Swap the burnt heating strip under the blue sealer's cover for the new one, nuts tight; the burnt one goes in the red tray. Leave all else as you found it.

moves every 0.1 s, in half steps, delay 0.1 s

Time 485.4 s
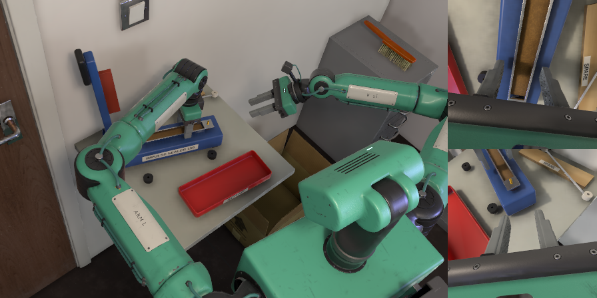C554 R553777489418558497496500600035e687731465 L506790476500600500463500593051e464729393

L497516498
hold
hold
L499496497502500501470
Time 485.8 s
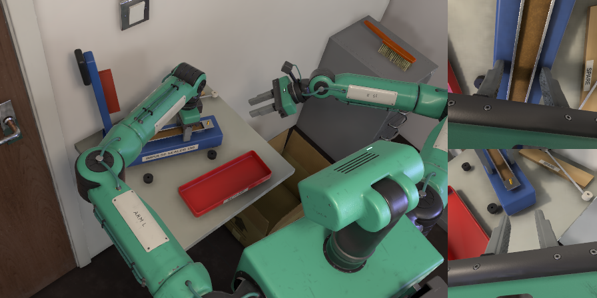C554 R553777489418558497496500600035e687731465 L505793476500600500463500593051e464731393

hold
hold
hold
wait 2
L499492497
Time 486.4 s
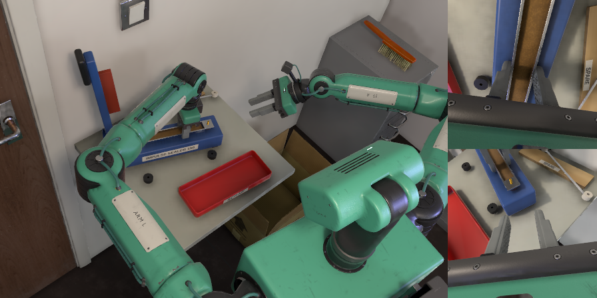C554 R553777489418558497496500600035e687731465 L505793476499600500463499593031e463731393

L499484497
L499480497
L499480497
L499482497
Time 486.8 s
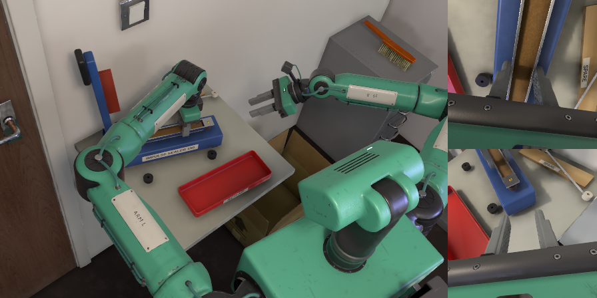C554 R553777489418558497496500600035e687731465 L505790476499600500463499593031e463730393

L499484497
hold
hold
hold
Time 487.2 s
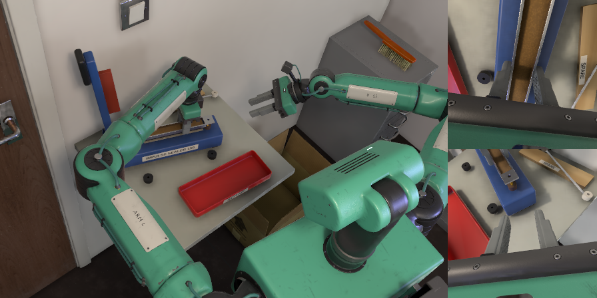C554 R553777489418558497496500600035e687731465 L505788476499600500463500593031e463729393

L503482488
L509466475e489480491
Re495494504 L519458450e477474480
L525456426e468476472
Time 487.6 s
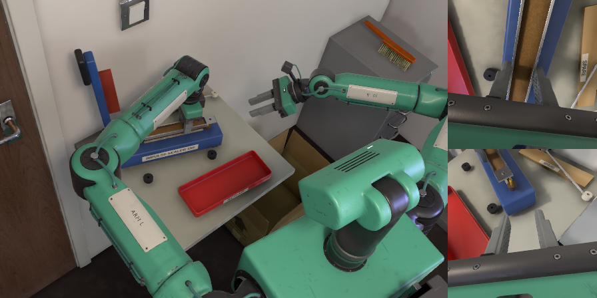C554 R553777489418558497496500600035e687731465 L507783473499600501463499593031e462727392

L527456412498500499500e464482467
Re497508501 L522454406e462480460
L497466404e452482446
L467476406
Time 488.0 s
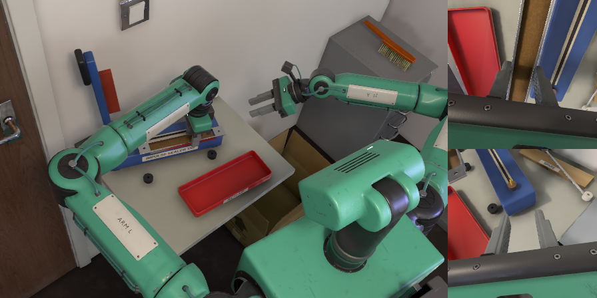C554 R553777489418558497496500600035e686731465 L512774454499600501463499593031e453721384

L441486412
R496498495500502500500 L425494421
R486502496499508497500 L419498427498500499500
R474504495500518493500 L421500428e453502411
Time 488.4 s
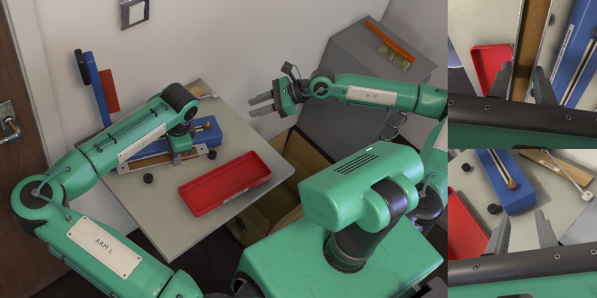C554 R552777489418558498498501600035e687731465 L498772436500600501463499593031e440720367

R461506493501526491500 L426502434
R453506491501532488500 L432500440
R449508490499536487500 L446498452
R445506492497538486500 L463498466
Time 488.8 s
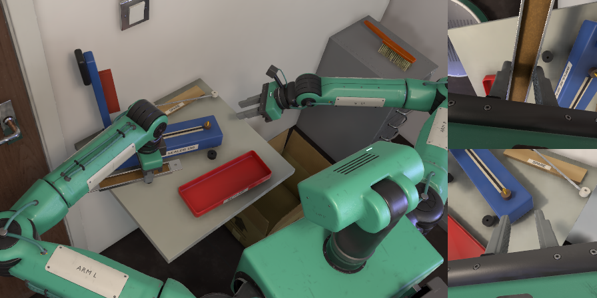C554 R543779487425564514518500598035e678728470 L483772422500600501463499593031e431721347

R445508492496538488500e415532535 L482500481e497502483
R448508492495540489500e410532531 Le499498497
R449508490495540489500 L501498498
R448506487495538489500
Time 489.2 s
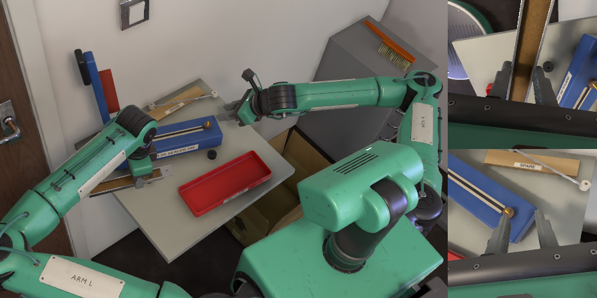C554 R531781486438572532546501589035e660732477 L479772419500600500463500593031e429722340

R457506488494532491500
R469504492496524492500
R484502494498512496500
hold
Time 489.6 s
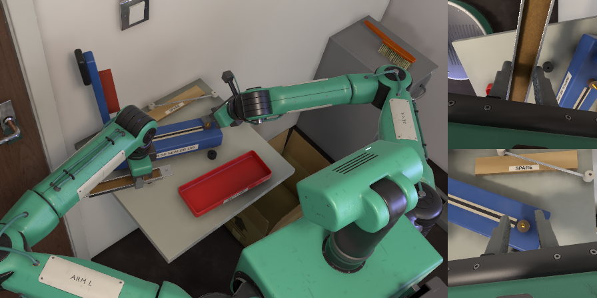C554 R522783484450577541564500577035e641734481 L479772419500600500463500593031e429721340

hold
hold
hold
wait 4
R502512497500502500497
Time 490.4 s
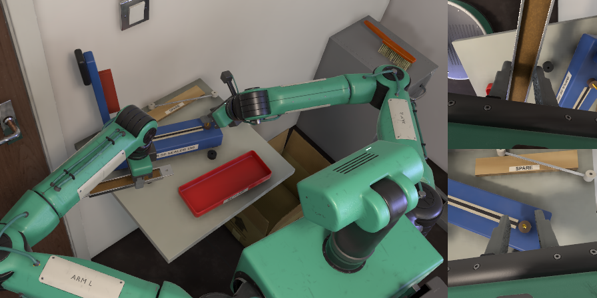C554 R522783484450577541564500577035e640734481 L479772419500600500463500593031e429721340

R501528496500502500496
R499532497 L502498501
R501528498e496510499
R501522498
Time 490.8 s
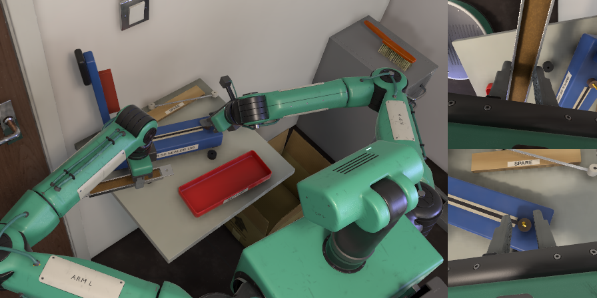C554 R522788483451577541564500576031e639737481 L479772419500600500463500593031e429721340

R501516498
R502510497
hold
hold
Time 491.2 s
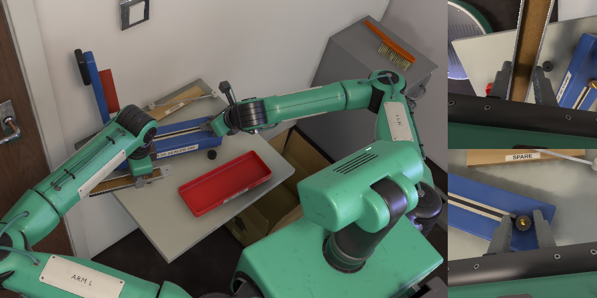C554 R522792483451577541564500576031e639738481 L479772419500600500463500593031e429722341

R500498500500500500469
hold
R501498498
hold
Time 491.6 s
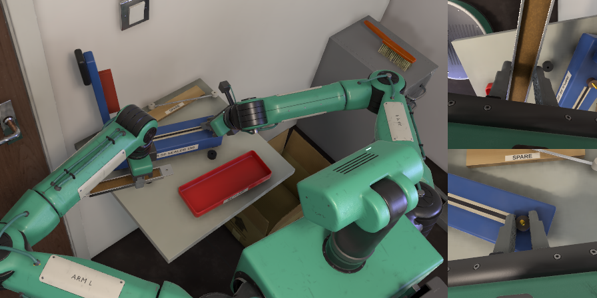C554 R522792483451577541565500576019e639738481 L479772419500600500463500593031e429722341

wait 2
R501490498
R501480498
R502476497
R502478497
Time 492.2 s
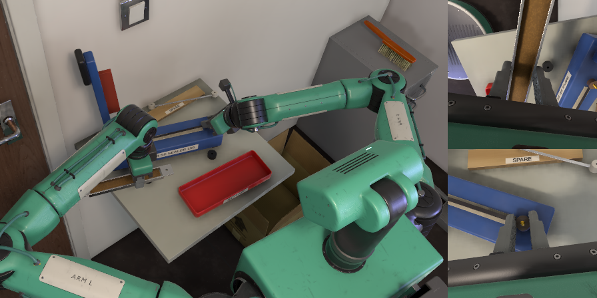C554 R522790484451577542565500576019e639737481 L479772419500600500463500593031e429722341

R501478498
R501476498
R502476497
R502478497
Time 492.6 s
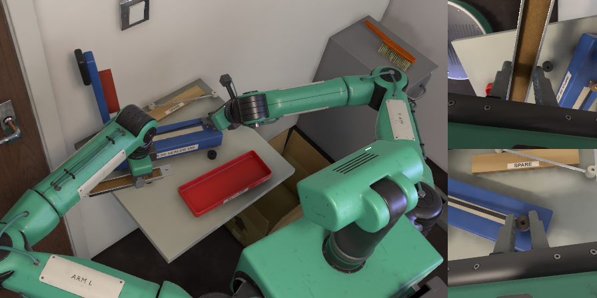C554 R522785484451577542565500576019e639735481 L479772419500600500463500593031e429722341

hold
hold
hold
hold
R501496498502498501500
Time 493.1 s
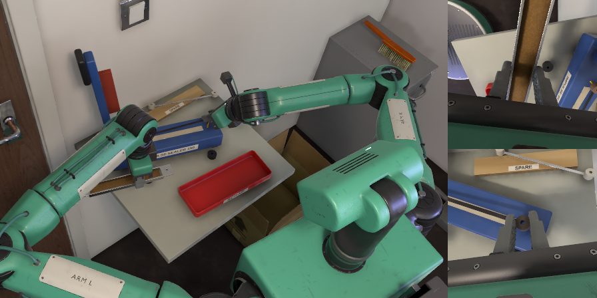C554 R522783483451577542565500576019e640734481 L479772419500600500463500593031e429722341

R499496497501498503500
R501498498501498506500
R501496498503498507500
R502496497502500508500
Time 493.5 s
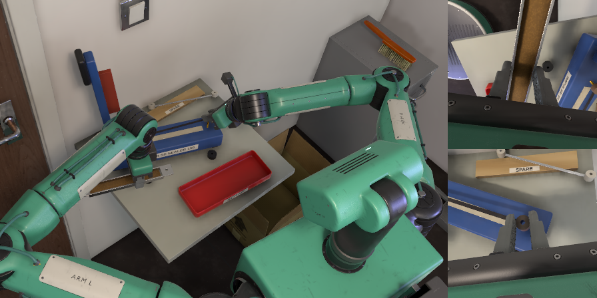C554 R522783484449575542565501576019e640735481 L479772419500600500463500593031e429722341

R502496497502500508500
R502496497503498509500e513500499
R501496498503498509500
R503496499501500506500
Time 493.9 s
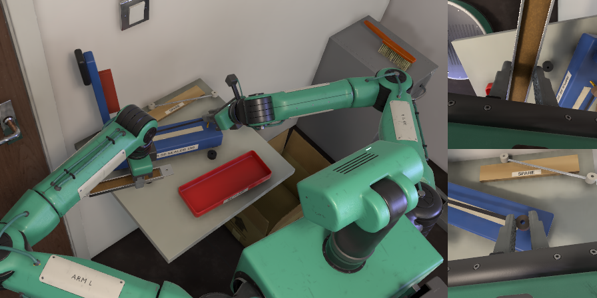C554 R522783483444571544564504577019e643736481 L479772419500600500463500593031e429722341

hold
R501498498
hold
R502498497
R511494491
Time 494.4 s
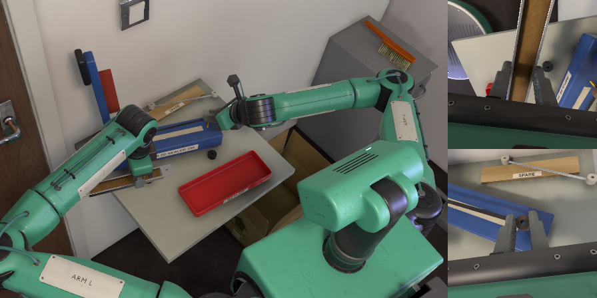C554 R522783483443570544564504576019e644736481 L479772419500600500463500593031e429722341

R525492481500498500500
R542494466498490499500
R557498454497484498500
R567502446495480497500
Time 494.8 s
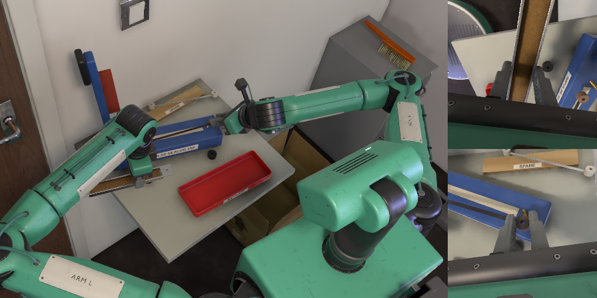C554 R529782478442570540561505579019e649736480 L479772419500600500463500593031e429722341

R570508446495478497500e578492480
R566518448497482498500e568496478
R558526452497488498500e559504479
R551534459498494499500e547512481 L499498497
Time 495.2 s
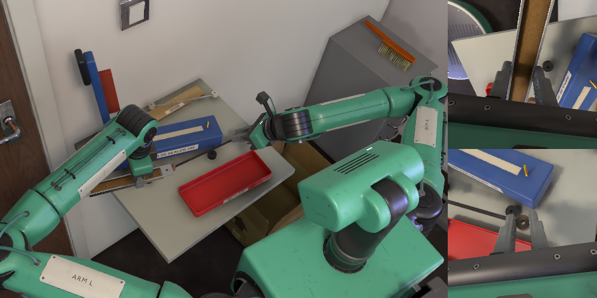C554 R544784466438572530549506587019e665735476 L479772419500600500463500593031e429721341

R547538466
R543538468500498500500
R539538471
R531532475
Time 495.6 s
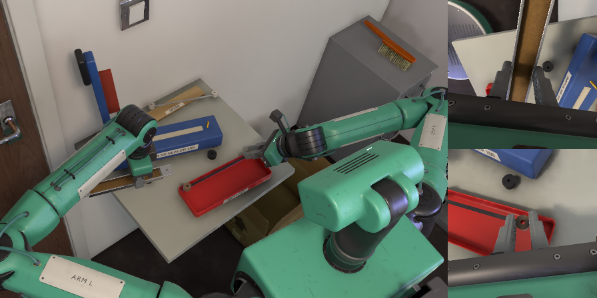C554 R554793459437573528547506588019e675738471 L479772419500600500463500593031e429721340

R521522483
R511510491
hold
hold
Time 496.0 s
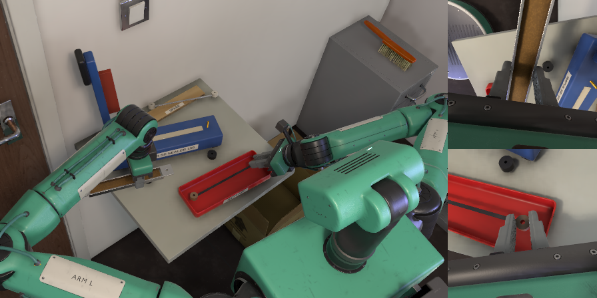C554 R558797456437573528547506588019e680741468 L479772419500600500463500593031e429721340

hold
hold
R501510498
R498524499
R498530499
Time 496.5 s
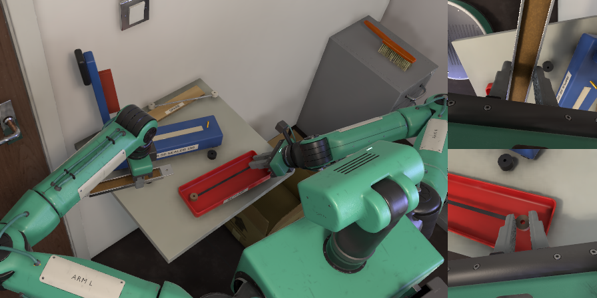C554 R558799456438573528547506588019e680742468 L479772419500600500463500593031e429721340

R501528498
R501522498e492506502
R499516497
R499506497
